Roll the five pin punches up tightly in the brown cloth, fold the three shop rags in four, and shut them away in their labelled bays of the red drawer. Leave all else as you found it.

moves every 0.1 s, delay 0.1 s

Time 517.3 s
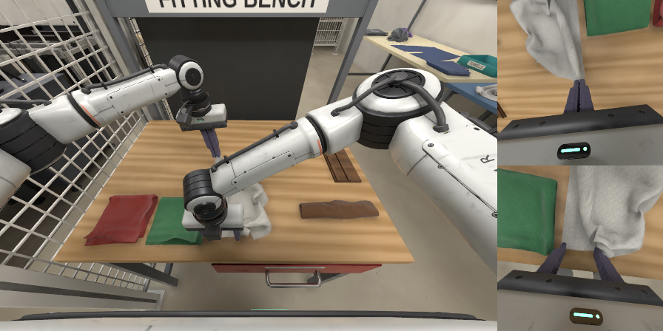C549 R485628291502600505600498502078e550531302 L474603351511599504401511498002e414542296 E500549

R506501500
R504501500
hold
hold
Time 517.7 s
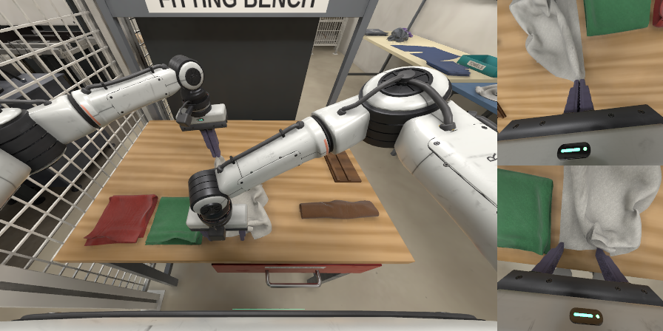C549 R486628291502600505600498502080e552531302 L474603351511599504401511498002e414542296 E500549

hold
R501498500
R501495500499500500490
R495495501497500500490
R490498502494500500469
R488500502493500501500
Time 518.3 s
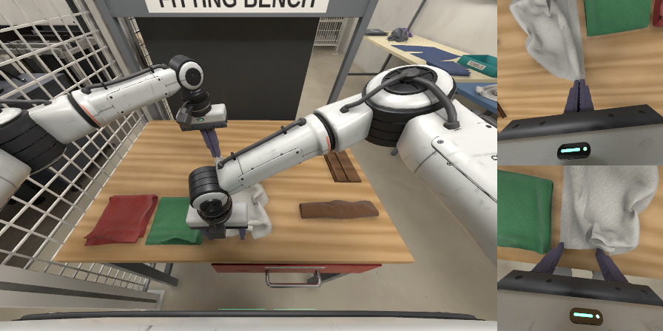C549 R486627291502600503600498502080e552530302 L474603351511599504401511498002e414542296 E500549

R488499503492500501475
R489499503492500501500
R490500502493500501500
R493502501
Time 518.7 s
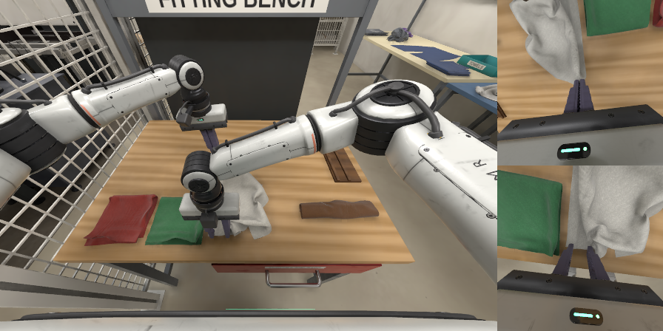C549 R481627292501600491600499502034e551535302 L474603351511599504401511498002e414542296 E500549

R498504500
R500505500e499499500
R500505500
hold
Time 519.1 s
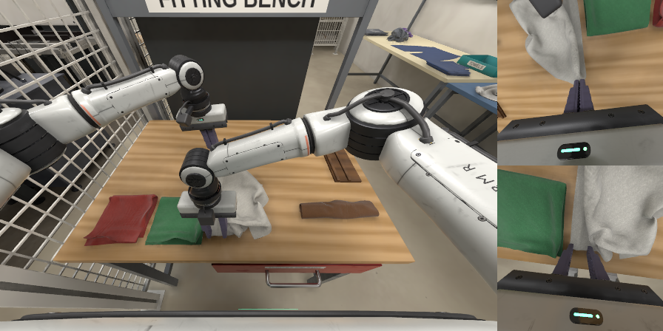C549 R479628292500599488600500502034e550536302 L474603351511599504401511498002e414542296 E500549

hold
R500502500500501500494
hold
hold
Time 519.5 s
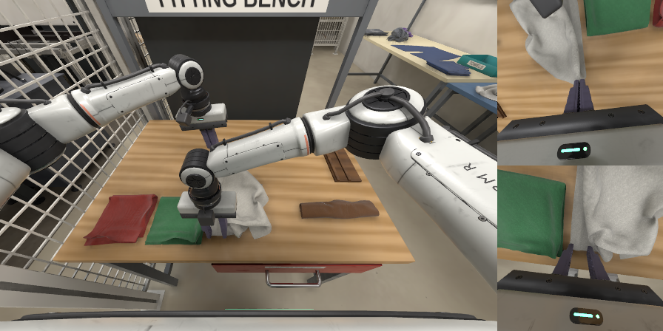C549 R479628292500599488600500501034e549536302 L474603351511599504401511498002e414542296 E500549

hold
hold
hold
R501501500499500500496
hold
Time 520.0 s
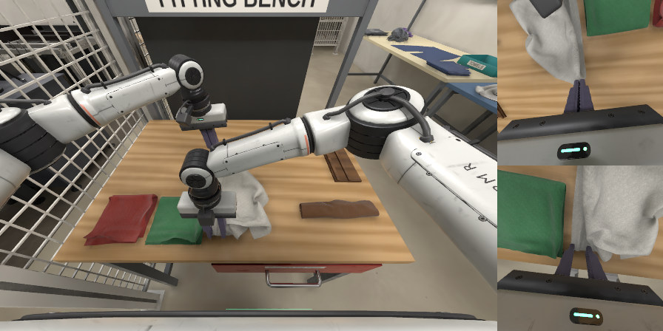C549 R479628292500599488600500501024e549536302 L474603351511599504401511498002e414542296 E500549

R500502500500500500500
hold
R500501500500500500496
hold
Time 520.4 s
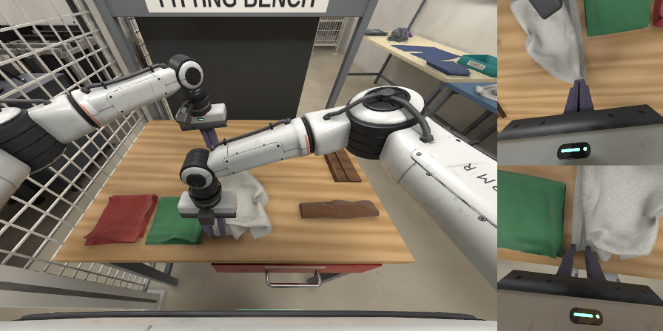C549 R479628292500599488600500501020e549536302 L474603351511599504401511498002e414542296 E500549

hold
hold
R501502500500500500495
hold
hold
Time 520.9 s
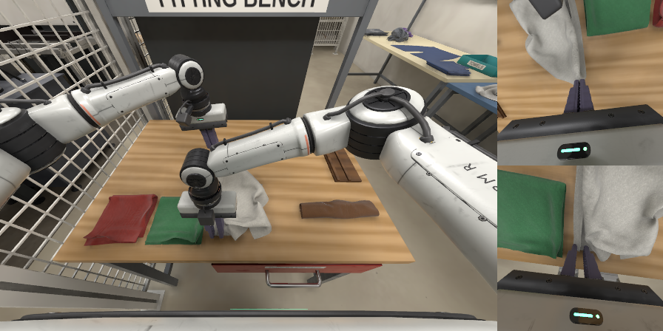C549 R479628292500599488600500501016e550536302 L474603351511599504401511498002e414542296 E500549

hold
R500502500500500500496
hold
hold
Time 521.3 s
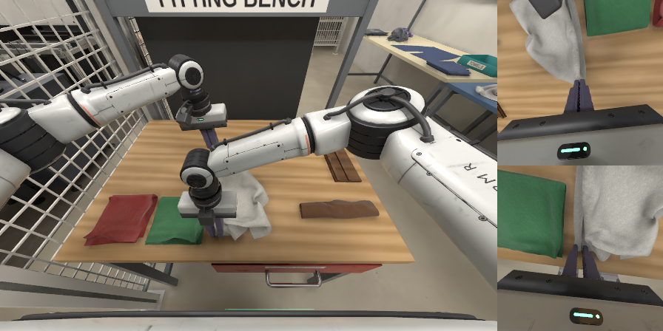C549 R479628292500599488600500501012e550536302 L474603351511599504401511498002e414542296 E500549

hold
R501502500500500500496
hold
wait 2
R501502500499500499495
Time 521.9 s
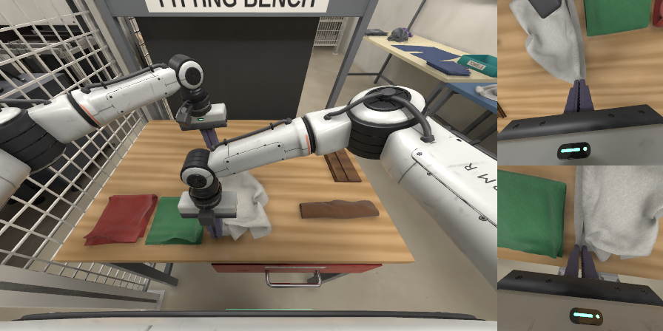C549 R479628292500599488600501501007e550536302 L474603351511599504401511498002e414542296 E500549

hold
R501502500500500500500
hold
hold
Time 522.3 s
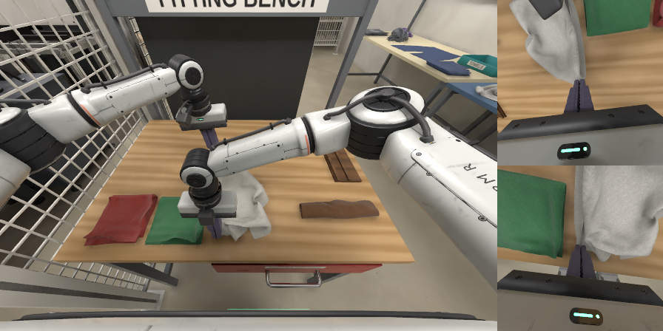C549 R479628292500599488600500502002e550536302 L474603351511599504401511498002e414542296 E500549

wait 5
R502494499500500501500 L502496501
R503486498 L503492502
R503481498500500502500 L504490503500500499500
R504481498500500502500 L504490502
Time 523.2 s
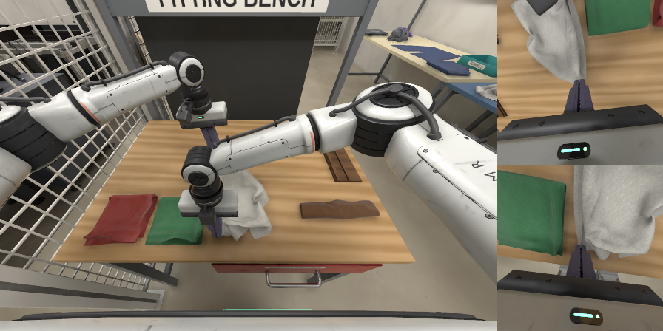C549 R479625292499599488600501502002e552535302 L475601352511599503401511498002e415541296 E500549

R503481498500500502500 L504491502
R504481498499500502500 L505490503500500499500
R509476498500500503500e519486500 L510486502500500498500
R514471498500500504500e526482499 L515481502501500498500
